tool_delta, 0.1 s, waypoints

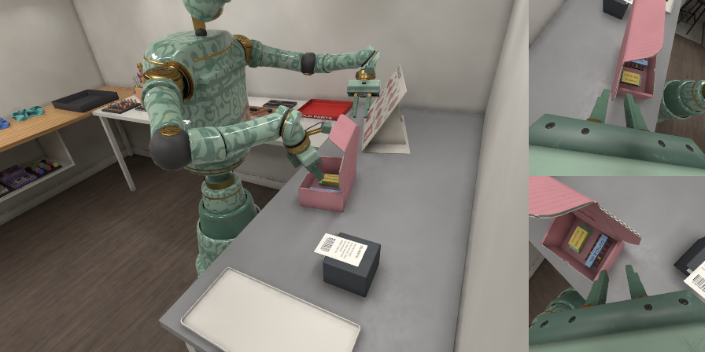R 92 491 785, 37 90 24, 36 10 -93, 31. L 294 442 1073, -25 78 -57, -92 -1 39, 27. Base. Camera 671, -7 52 85, 99 13 0

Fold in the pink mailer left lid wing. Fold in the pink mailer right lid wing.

R505516487510504479500 L500500500501500501500 B500500500
